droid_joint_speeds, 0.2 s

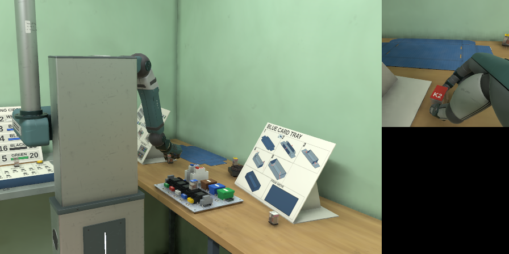R joints 59 79 83 -37 57, 439 -551 32, 67 -13 -74, -18 -98 0, 13, tips 15 27 124, 15 67 125, 7 43 71. Torso joints 792. Base. Camera -1225 361 556, 84 -52 -19, -52 -85 2

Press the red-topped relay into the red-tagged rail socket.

[-0.02, -0.16, -0.20, 0.87, -0.85, 0.90, 0.000, 0.000, 0.000, 0.000, 0.000, 0.000, 0.000, 0.000, 0.000, 0.000, 0.000, 0.000, 0.00]
